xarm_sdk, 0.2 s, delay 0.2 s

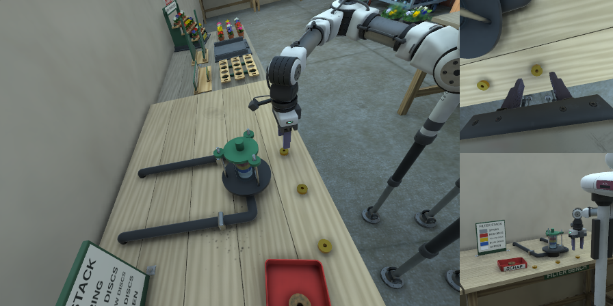R 653 22 72, 1 0 -100, 21 -98 0, 53. Base. Camera 673 526 534, 23 -68 -70, -97 -14 -19
arm.set_servo_cartesian([653.1, 22.0, 72.4, 180.0, -0.4, 12.4])
arm.set_gripper_position(407)
base.move(0.0, 0.0, 0.0)

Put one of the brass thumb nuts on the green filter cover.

arm.set_servo_cartesian([652.1, 20.7, 54.9, 180.0, -0.3, 12.4])
base.move(-0.2, 0.0, 0.0)
